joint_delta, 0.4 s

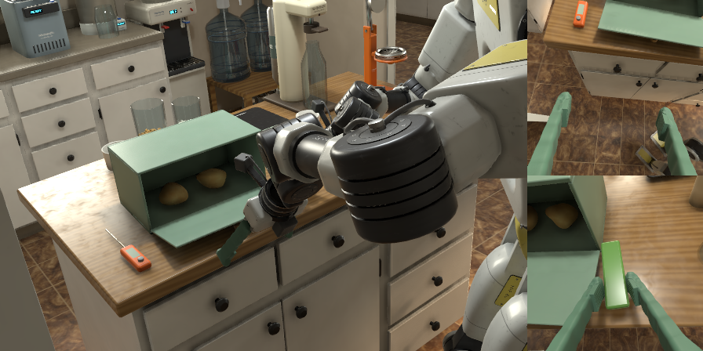R joints 29 22 -47 118 -38 -115 119, 450 -231 83, 54 -44 -72, -63 -77 0, 32. L joints 95 52 -105 119 -39 -19 -83, 503 187 149, 38 -43 -82, -75 -66 -1, 124. Torso joints 583. Camera 301 1103 783, 17 -87 -47, -99 -14 -9

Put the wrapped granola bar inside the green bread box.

R616417434351538514497494 L499499500500500499501500
